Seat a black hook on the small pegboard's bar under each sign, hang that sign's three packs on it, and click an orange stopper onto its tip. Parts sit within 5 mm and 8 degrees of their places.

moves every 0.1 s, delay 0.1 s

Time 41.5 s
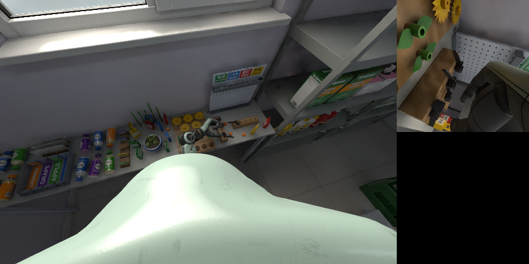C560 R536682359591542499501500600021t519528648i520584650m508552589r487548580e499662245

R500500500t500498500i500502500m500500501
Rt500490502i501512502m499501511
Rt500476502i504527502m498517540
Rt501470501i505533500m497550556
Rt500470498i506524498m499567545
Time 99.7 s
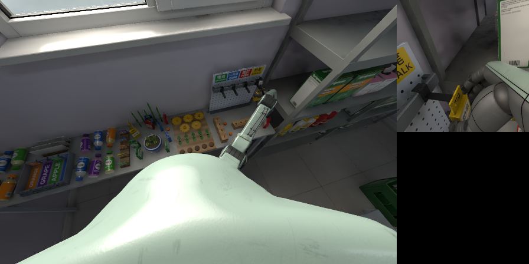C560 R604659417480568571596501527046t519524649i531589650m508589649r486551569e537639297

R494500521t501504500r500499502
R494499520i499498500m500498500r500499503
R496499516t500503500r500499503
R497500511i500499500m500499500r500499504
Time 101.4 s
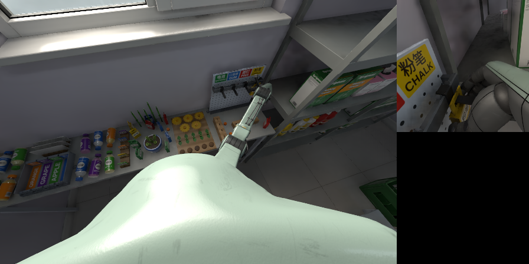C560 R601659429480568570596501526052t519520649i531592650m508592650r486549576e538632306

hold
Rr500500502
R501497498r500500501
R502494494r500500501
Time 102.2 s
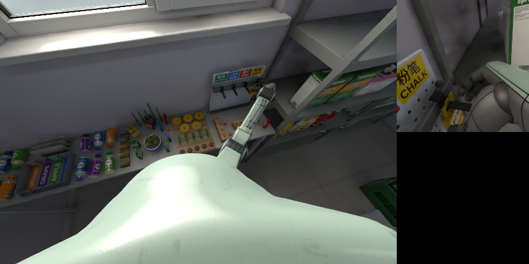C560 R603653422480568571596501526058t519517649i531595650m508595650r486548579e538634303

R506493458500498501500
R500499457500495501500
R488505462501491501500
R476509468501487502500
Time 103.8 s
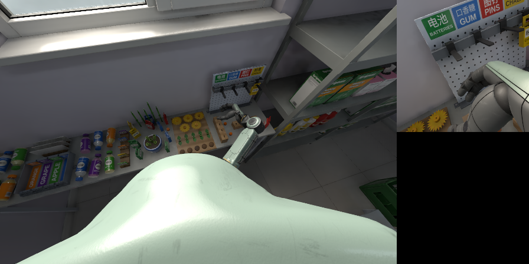C560 R535670383424561523533505594058t519517649i531595650m508595650r486548579e520655273

R441516491501477503500
R441516490501478503500
R441516490500478503500
R441515490500478503500
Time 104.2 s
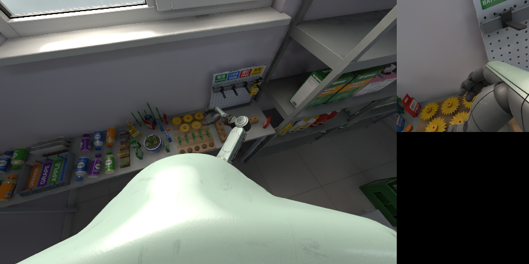C560 R509677377418558498500504600058t519517649i531595650m508595650r486548579e516656274

R440515491501478503500
R440516491501478503500
R440516490501478503500
R442515491501479502500
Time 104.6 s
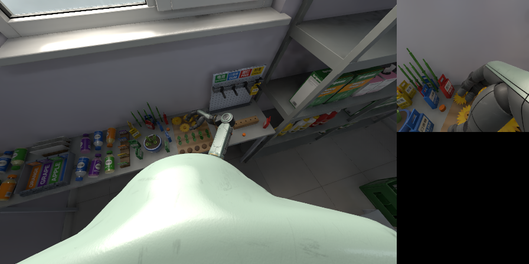C560 R483683372421555471467502594058t519517649i531595650m508595650r486548579e512655279

R452512492501483502500
R465509494501487502500
R480505497500493501500
hold
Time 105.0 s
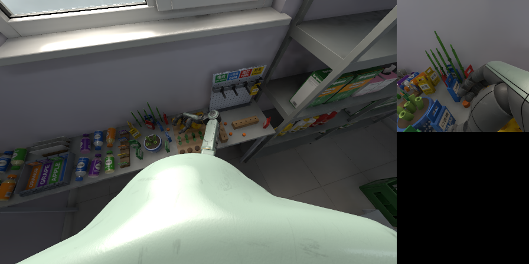C560 R465688368429553454445500584058t519517649i531595650m508595650r486548579e508653287

hold
hold
R497502498t500499500i499501500m500501500
R493505496500499500500t500497500i499503500m500504500
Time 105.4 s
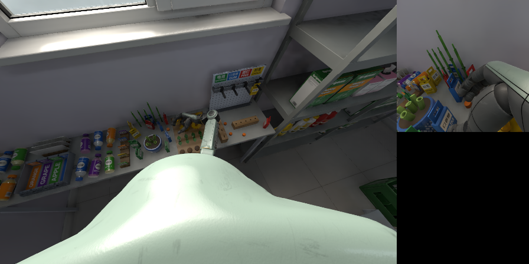C560 R464688368429553453445500584059t519517649i531595650m508595650r486548579e507652287

R488508493
R484511491500499500500
R481512489501499500500
R482513488500499500500
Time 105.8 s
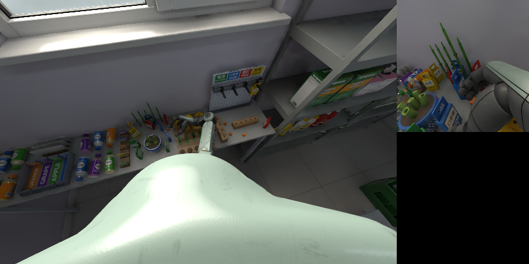C560 R458692365430553452444500583064t519515649i530597650m509598650r486548579e505653285

R483513489
R485511490
R488509492
R492506495
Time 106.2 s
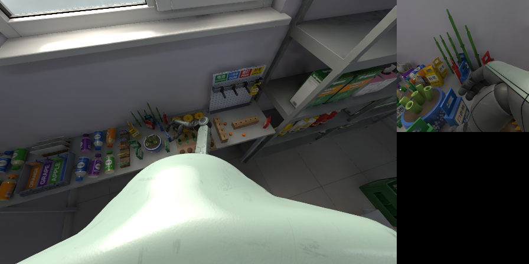C560 R451697360430553452443500582064t519515649i530597650m509598650r486548579e502655281

R496503497
hold
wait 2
Rt500504500i500497500m500496500
Rt500506500i500496500m500495500
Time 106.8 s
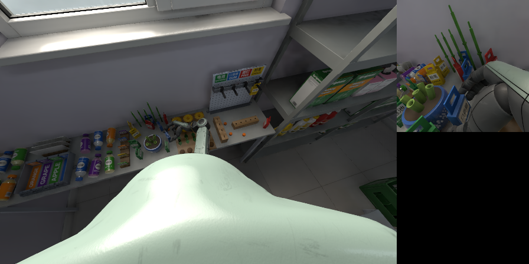C560 R450699359430553452443500582064t519515649i530597650m509598650r486548579e502656279

Ri500495500m500495500
Rt500505500i500495500m500494500
Rt500504500i500495500m500495500
Rt500502499i500498499m500499499
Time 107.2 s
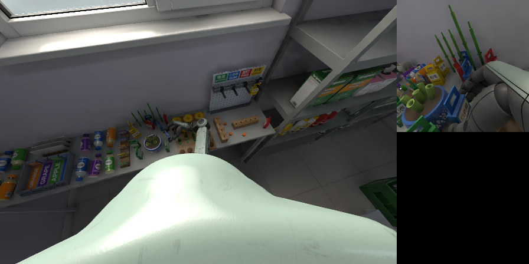C560 R450699359430553452443500582053t519520649i530592650m508592650r486548579e502656279

Rt501506499i500496499m500497499r500500498
Rt501511498i500494499m500495499r500500496
Rt501512498i500493499m499494499
Rt501512498m499494499r500500496
R500498500r500500497
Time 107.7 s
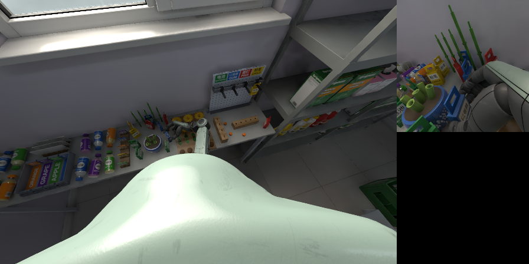C560 R450699359430553452443500582046t519524648i531589650m508589650r486548576e502656279

R500494500t501510499m500495499r500500497
R504486501500502500500t500509499r500501497
R512477503501506500500t500508499i500495500m500496499r500501497
R524471506500512500500t500506499i500497500m500497499r500501497
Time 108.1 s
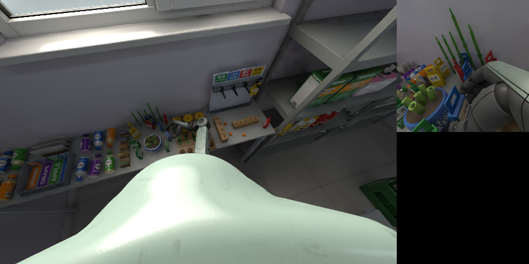C560 R450696359430553453444500583045t519524648i531588650m508588650r486549572e502656278

R536468509500518500500t501505500m500498500r500501498
R545468511500523501500t501503500i500498500r500501499
R549470512500525501500t501502500m500499500r500500501
R550473513500525500500i500499500r500500503
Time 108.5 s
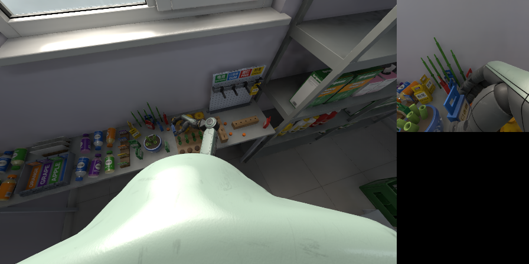C560 R462684363422554469463500593046t519523649i531588650m508589650r486550569e504659268

R550476514500525500500t500502500r500499504
R551481515500525501500t500502500r500499504
R553485515500525501500t500501500r500499504
R554489515500525500500m500500499
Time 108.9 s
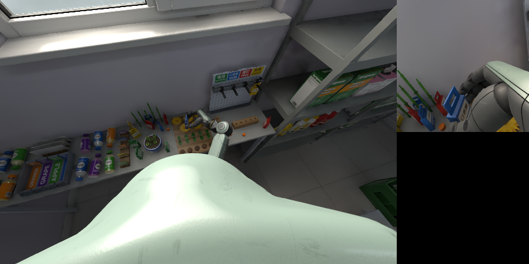C560 R487671371415553505506500600048t519522649i531589650m508589650r486549573e505661260

R555491516500525500500i500499500r500500502
R555492516500525500500r500500502
R555493517499526500500t500503499m500499500
R554493517499526500500t500504499r500500499
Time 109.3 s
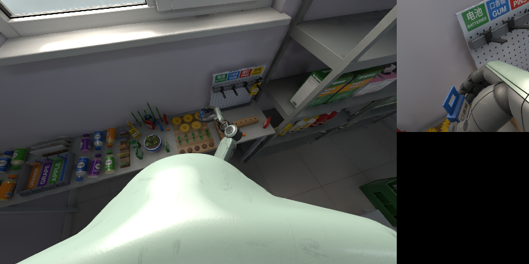C560 R512666379423552536542500591048t519522649i531589650m508589649r486549577e505661257

R554492517500526499500t500505499i499498499m500498500r500500498
R554493518500526499500t501506499i499497499r500500497
R554493518500526499500t501506499m500497499r500500497
R554493518500526499500t501508499i500496499m500496499r500500497
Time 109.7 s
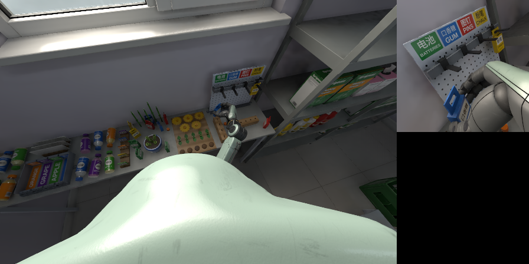C560 R536663388442553562573501568047t519523648i530589650m508589650r486549575e507661259

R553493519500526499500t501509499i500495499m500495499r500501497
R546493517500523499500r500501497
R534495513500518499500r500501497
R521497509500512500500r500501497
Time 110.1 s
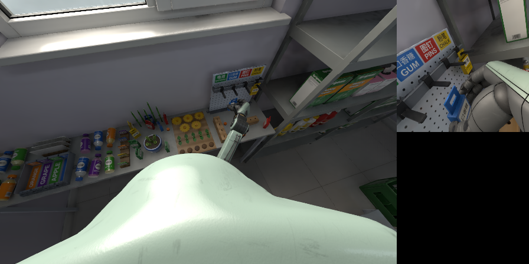C560 R560660396468553579593501537046t519524648i531588650m508588649r486550571e510659266

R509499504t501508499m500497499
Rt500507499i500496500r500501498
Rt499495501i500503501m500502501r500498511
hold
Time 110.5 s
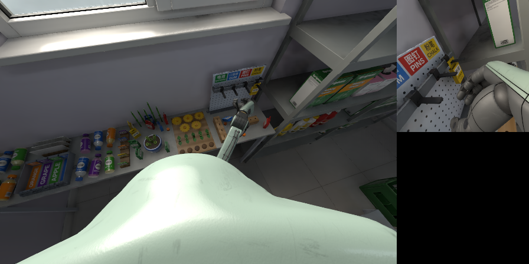C560 R566659398476552582596501528035t520531648i530584649m508586649r486551568e511658268

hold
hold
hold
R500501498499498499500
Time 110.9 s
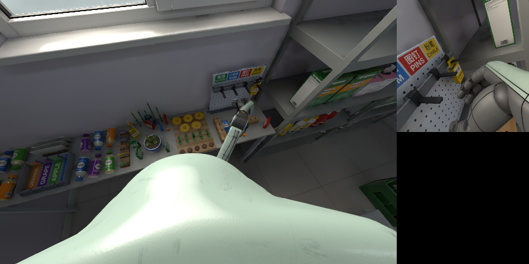C560 R566659398476553582596501527045t519524649i530588650m508588650r486549579e511658268

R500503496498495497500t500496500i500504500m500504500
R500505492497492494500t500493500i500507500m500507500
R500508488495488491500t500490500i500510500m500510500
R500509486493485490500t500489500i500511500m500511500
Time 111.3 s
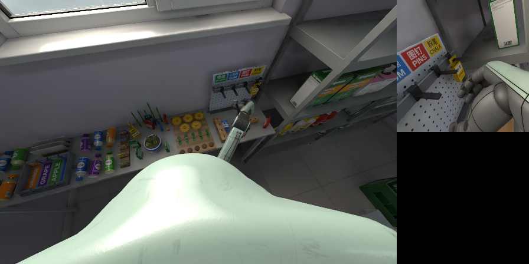C560 R566660396473556578594497534052t519521649i530592650m508592650r486549579e512658267

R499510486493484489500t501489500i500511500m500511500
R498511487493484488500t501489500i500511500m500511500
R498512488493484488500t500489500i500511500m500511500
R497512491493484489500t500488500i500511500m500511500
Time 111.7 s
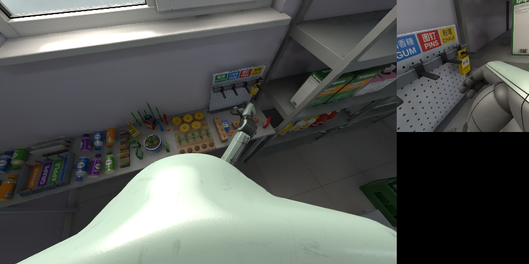C560 R565665389467569565582486556079t520508649i530606650m508606650r486549579e513659266

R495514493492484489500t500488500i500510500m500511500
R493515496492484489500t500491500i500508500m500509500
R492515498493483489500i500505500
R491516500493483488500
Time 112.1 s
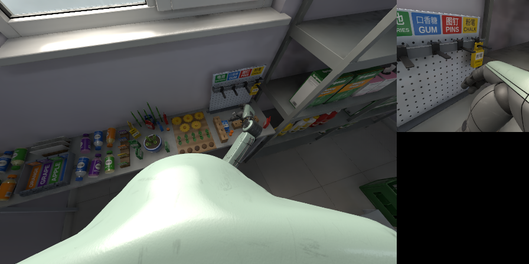C560 R563672385466581548563481576108t519492649i531620650m509619650r486549579e516658268

R491517501493484488500
R490516502493484489500t500499500
R489517502493484489500
R490517502493484489500
